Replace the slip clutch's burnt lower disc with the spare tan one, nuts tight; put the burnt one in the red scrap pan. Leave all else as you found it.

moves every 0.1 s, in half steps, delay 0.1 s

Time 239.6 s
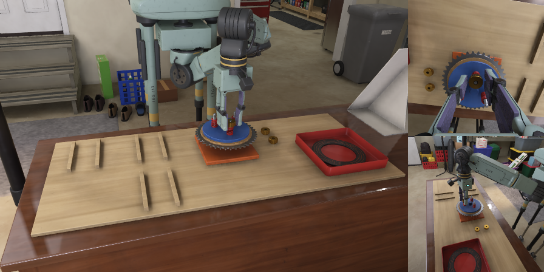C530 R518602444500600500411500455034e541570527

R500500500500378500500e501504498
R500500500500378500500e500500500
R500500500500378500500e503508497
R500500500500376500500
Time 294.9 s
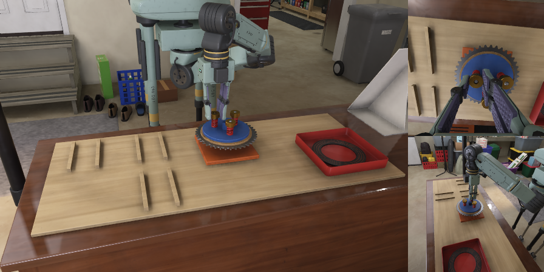C530 R508601455500600499598500521025e548579526

R499500502500528500500
hold
R500500500500492500500
R500500500502452501500
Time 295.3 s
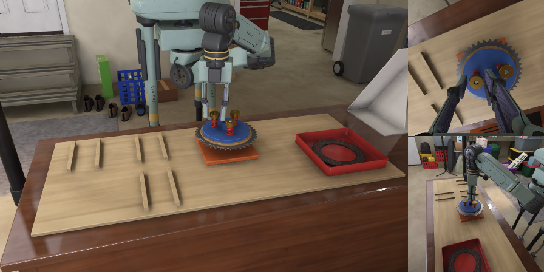C530 R508602455500600499599500489034e548580526

R500500500502408501500
R500500500500386500500e496466520
R500500500500380500500
R500500500500380500500
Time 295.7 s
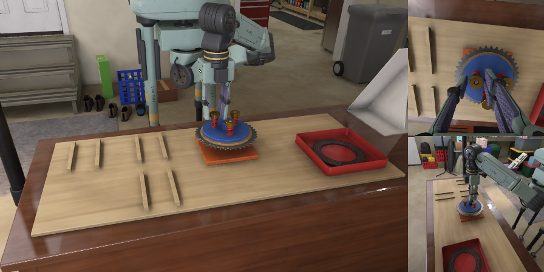C530 R508602455500600500586500551034e547574529

R500500500500380500500
R500500500500380500500e495484509
R500498500500380500500
R500500500500382500500e500500500
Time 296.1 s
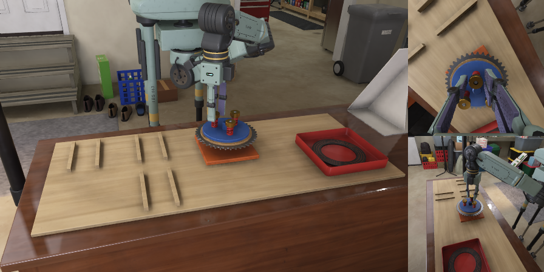C530 R507602455500600500526500597034e546571531

R500500500500380500500
R500502500500382500500e502504501
R500498500500380500500e501502503
R500500500500380500500e503508497
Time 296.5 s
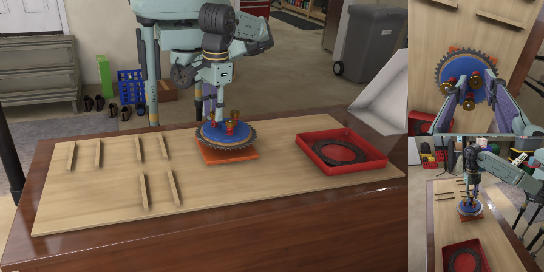C530 R507602455500600500435500576034e545570531

R500500500500382500500e499498502
R500500500500382500500e500500500
R500498500500382500500e501504498
R500500500500382500500e500500500
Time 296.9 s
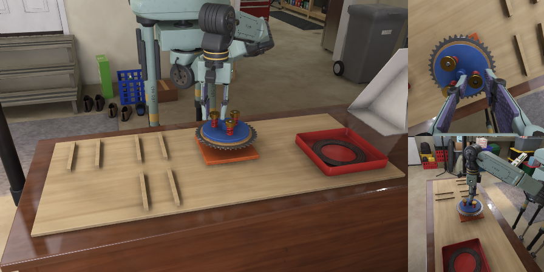C530 R508602455500600500401500510034e545570532

R500502500500380500500e500500500
R500500500500378500500e499496502
R500500500500390500482e501506496
R500500500500430500500e504510493
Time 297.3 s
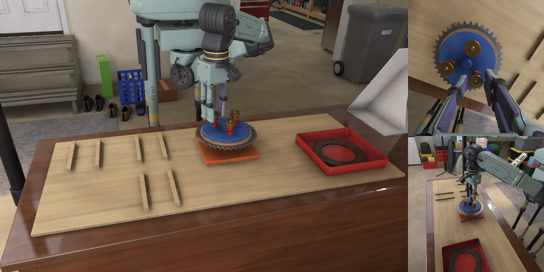C530 R507602455500600500428500431034e545570532

R500500500500474500500
hold
hold
R500500500
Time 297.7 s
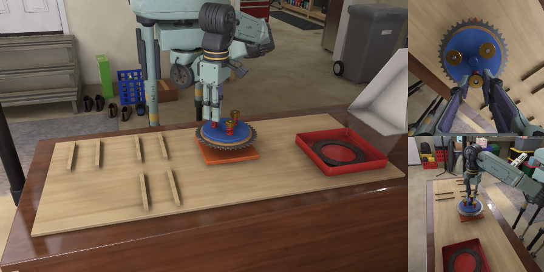C530 R508602455500600500453500412025e546571531

hold
hold
hold
hold
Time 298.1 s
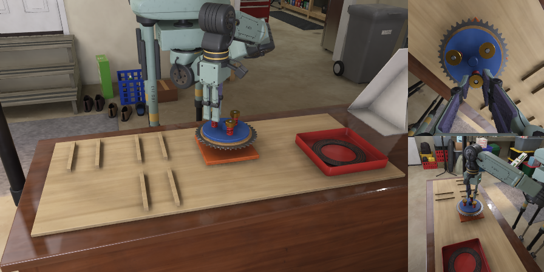C530 R508602455500600500452500412024e546571531

R500500500500548500500
R500500500500596500500
R500500500500618500500
R500500500500618500500
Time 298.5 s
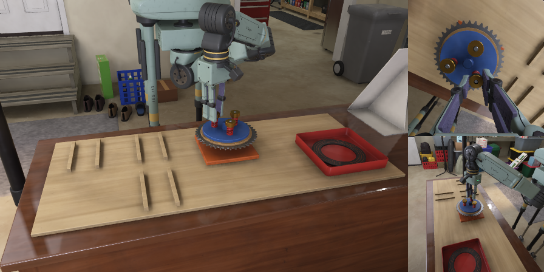C530 R508602455500600500420500440024e547574529

R500500500500620500500
R498500499500620500500e501514492
R498500499500618500500
R498500499500616500500e500500500
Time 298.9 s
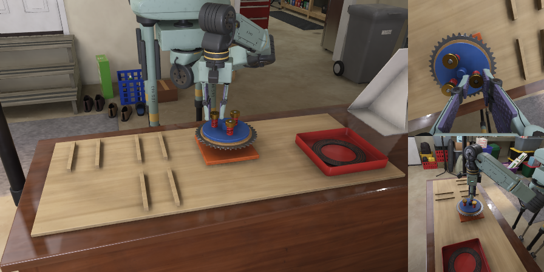C530 R508602455500600500403500523024e548579526

R498500499500618500500e499496502
R498500499500620500500e499500502
R498500499500620500500e499498502
R497500501500620500500
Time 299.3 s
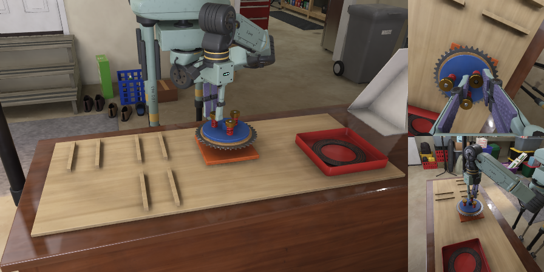C530 R508602455500600500453500588024e547579526

R497500501500622500500e501498503
R497500501500622500500
R497500501500620500500e501496504
R497500501500620500500e499496502
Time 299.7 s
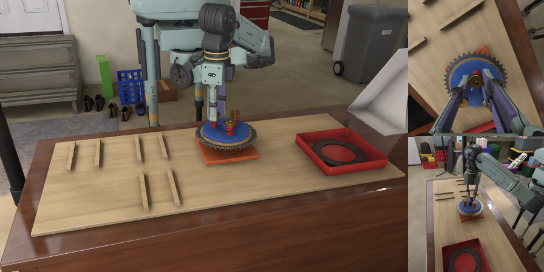C530 R508602455500600500537500593024e548580526

R497500501500620500500e500490506
R497500501500618500500e501498503
R499500502502618501500
R499500502502612501510
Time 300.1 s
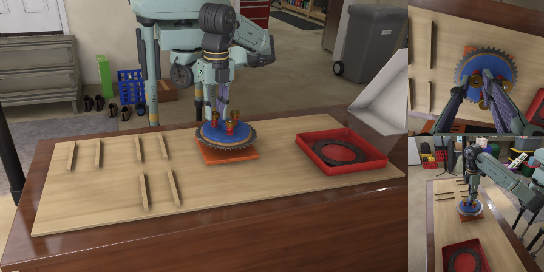C530 R508602455500600500598500521024e548580526

R499500502500570500509
R499500502500528500500
hold
R498502499500492500500
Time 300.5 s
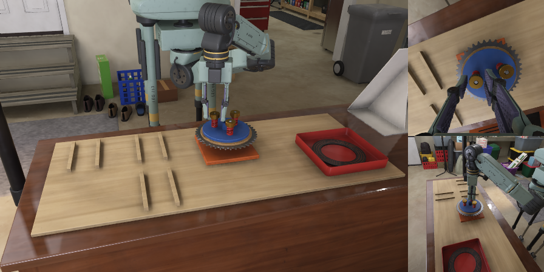C530 R508602455500600500599500489034e548582525

R500500500500452500500
R500500500500408500500e497472516
R500498500500384500500
R500500500500380500500
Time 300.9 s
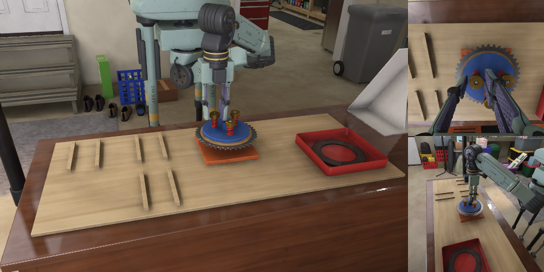C530 R507602455500600500594500533034e548580526

R502500501499384502500
R500500500499382502500
R500500500500384500500
R500500500500380500500e493476515
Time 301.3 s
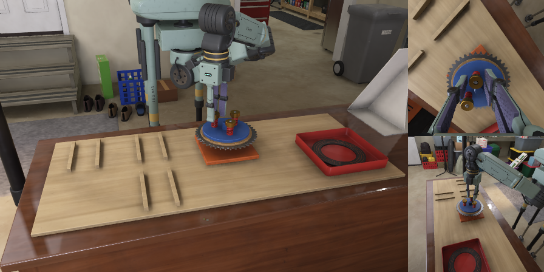C530 R507602455500600500537500593034e547573530

R500498500500382500500e496486511
R500500500500380500500e500502500
R500500500500382500500
R500500500500384500500e503504499
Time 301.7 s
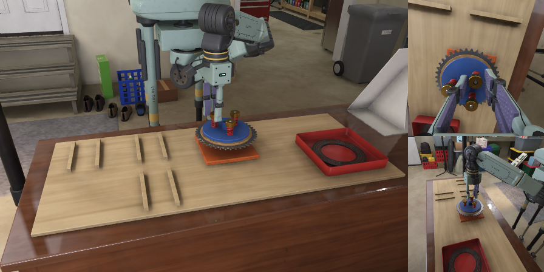C530 R507602455500600500453500588034e545570531

R500498500500382500500e502502501
R500500500500382500500e503508497
R500500500500382500500
R500500500500382500500e500500500
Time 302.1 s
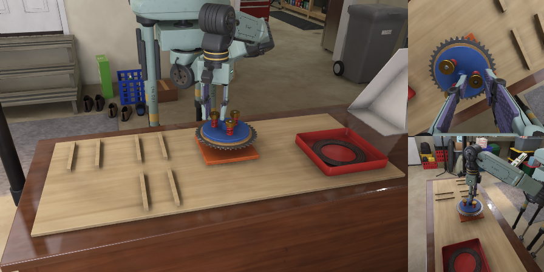C530 R508602455500600500403500522034e546570531

R500500500500384500500e503506497
R500502500500384500500e503506497
R500500500500382500500e499498502
R500498500500388500482e500500500
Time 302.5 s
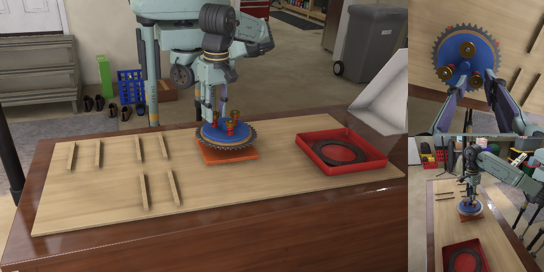C530 R508602455500600500419500441034e546570531

R500498500500430500500
R500500500500474500500
hold
hold
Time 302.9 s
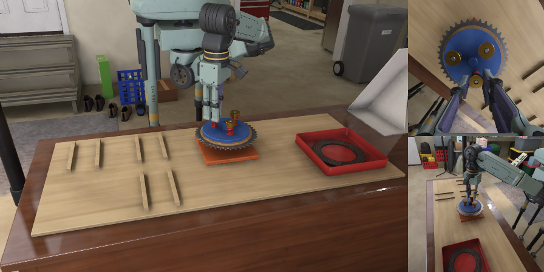C530 R508602455500600500451500413025e546570532

hold
hold
hold
hold
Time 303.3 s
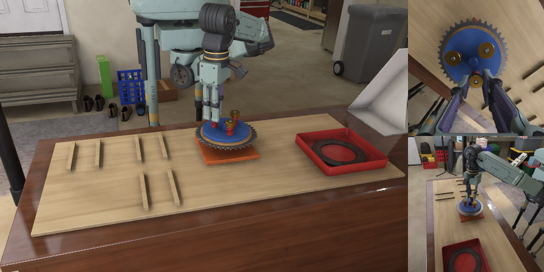C530 R508602455500600500450500413025e546570532

hold
R500500500500548500500
R500500500500596500500
R500500500500618500500
R500500500500616500500
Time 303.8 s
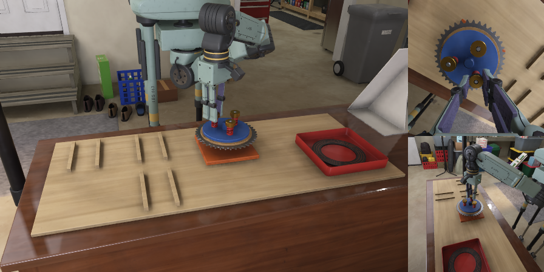C530 R508602455500600500424500435024e546573530

R500500500500620500500
R498500499500620500500
R498500499500620500500e500510494
R498500499500618500500
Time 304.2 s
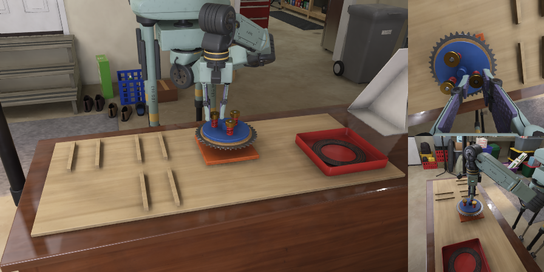C530 R508602455500600500403500525024e548579526

R498500499500618500500e499496504
R498500499500616500500
R497500501500618500500e501496504
R497500501500620500500e501498503
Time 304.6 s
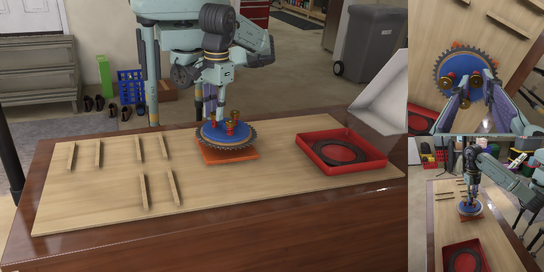C530 R508602455500600500456500590024e548579526

R497500501500618500500e501498503
R497500501500618500500e500500500
R497500501500618500500e501504498
R497500501500620500500e501498503
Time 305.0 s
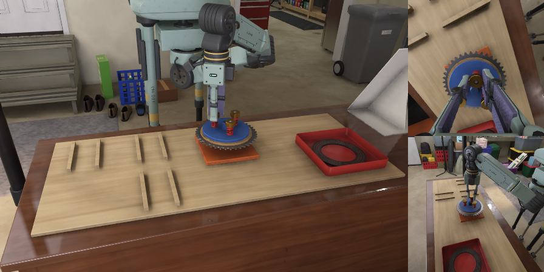C530 R508602455500600500529500596024e548579526

R497500501500620500500
R497500501500618500500e499496502
R499500502502620501500e499498502
R499500502500610500510
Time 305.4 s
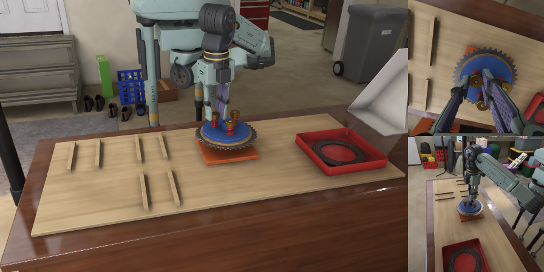C530 R508602455500600500592500539024e548580526

R499500502500570500509
R499500502500528500500
hold
R500502500502492501500
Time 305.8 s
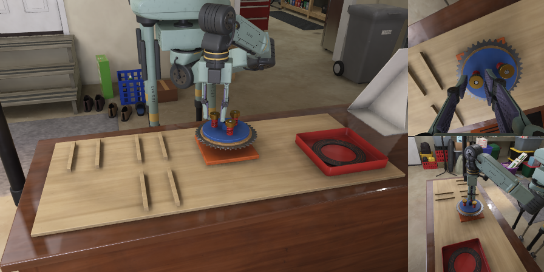C530 R508602455500600500599500487034e548581525

R500500500502450501500
R500500500500408500500
R500500500500386500500
R500500500500382500500
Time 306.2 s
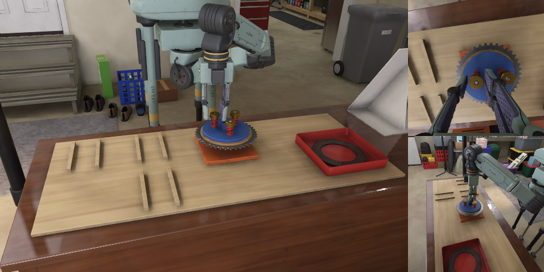C530 R507602455500600500595500531034e548578527

R500500500500382500500e493464521
R500498500500382500500
R500498500500380500500
R500500500500382500500e497488510
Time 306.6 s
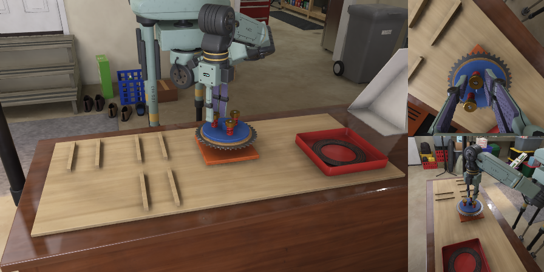C530 R507602455500600500548500588034e546572530

R500500500500382500500e502502501
R500500500500384500500e503504499
R500500500500380500500e500500500
R500500500500378500500e499498502
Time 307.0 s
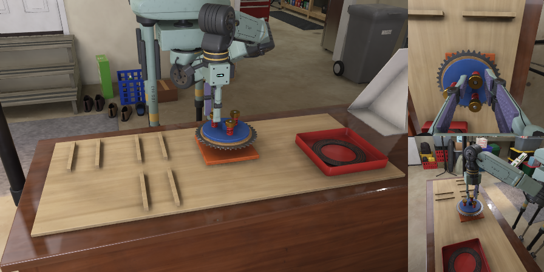C530 R507602455500600500465500594034e546571531

R501500498500382500500e499498502
R500500500500382500500e499498502
R500500500500382500500e501504498
R500500500500382500500e499498502
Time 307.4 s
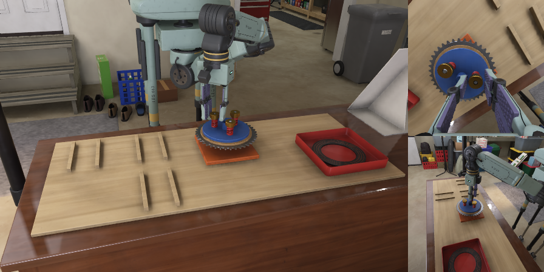C530 R507602455500600500406500533034e546570532

R500500500500382500500e500500500
R500500500500380500500e499496502
R500500500500380500500e501504496
R500500500500390500482
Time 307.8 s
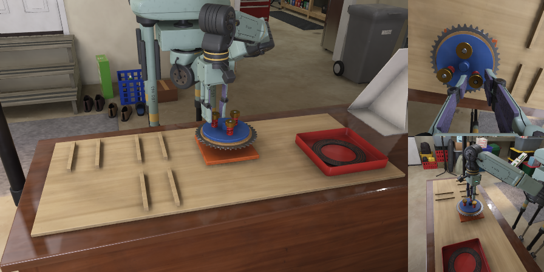C530 R507602455500600500414500449034e546570532

R500500500500428500500e497494503
hold
hold
hold
